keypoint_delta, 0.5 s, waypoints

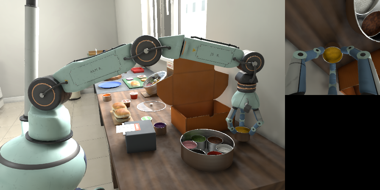R 355 384 733, 0 100 0, -64 1 77, 49, tips 0 -33 146, 28 16 146, -28 17 146. Base. Camera 444, -2 30 95, 100 5 0

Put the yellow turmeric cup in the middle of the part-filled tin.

R500474500490499512509499489t500509497i489494497m512493496
